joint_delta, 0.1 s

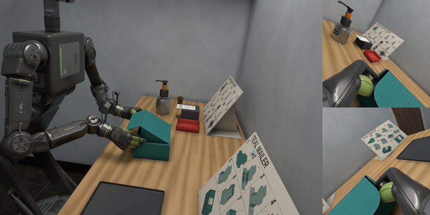R joints 9 27 -55 113 -46 -58 152, 465 -51 885, 70 63 -33, 67 -74 -1, 1, tips 16 36 125, 17 59 127, 6 45 63, -10 43 56, -22 42 51. L joints 1 34 -53 120 -52 -76 161, 429 156 886, 87 -37 -34, -39 -92 1, 2, tips 14 -33 125, 16 -57 126, 7 -45 62, -10 -43 56, -22 -42 51. Torso joints 458. Base. Camera 732 -1052 1394, -18 93 -32, 97 22 8

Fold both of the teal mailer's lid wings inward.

R503502499499508505497512t499489499i499512498m500499505r500498504l501498502 L502502500500505506498511t500510499i498488498m500501505r500502504l501502502 B500500500
